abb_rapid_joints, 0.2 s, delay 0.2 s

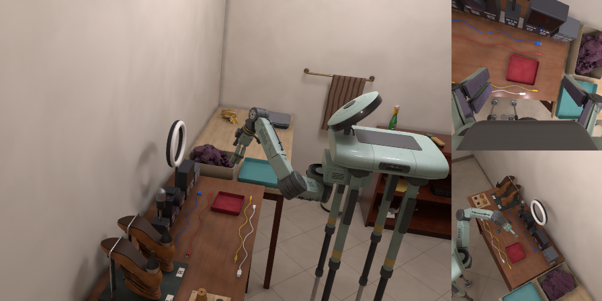R joints -68 112 48 109 -114 -97 -66, 651 -2 1132, 40 -16 -90, 15 -96 24, 120. Torso joints 590. Base. Camera 466 1672 1921, 12 -90 -42, -98 -17 8
MoveAbsJ [-67.7,112.4,48.0,108.6,-113.7,-96.8,-66.4], vmax, fine, tool0;
g_MoveTo 119.9;
Set_torso [589.9];
Set_base [0.0,0.0,0.0];

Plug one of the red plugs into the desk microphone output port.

MoveAbsJ [-71.5,116.5,50.8,108.2,-116.1,-107.4,-63.7], vmax, fine, tool0;
Set_base [0.0,0.2,0.0];
